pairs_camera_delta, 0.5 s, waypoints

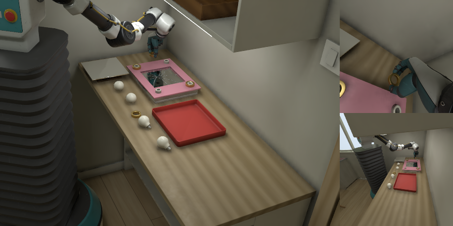R -82 -301 2192, -6 84 55, -36 -53 77, 35, tips 15 21 124, 24 71 126, 6 72 125, -10 42 56, -22 41 51. Base. Camera 1033, 6 -83 -55

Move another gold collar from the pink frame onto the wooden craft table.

position x=-51 y=+21 z=+54 rotation rx=+0.1 ry=+0.1 rz=-0.1 grip=-15 thumb thumb_x=+1 thumb_y=+12 thumb_z=-3 index index_x=-1 index_y=-5 index_z=-1 middle middle_x=+0 middle_y=-6 middle_z=-1 ring ring_x=+0 ring_y=+1 ring_z=+0 little little_x=+0 little_y=+0 little_z=+0 | base forward=+0 left=+0 turn_left=+0.0
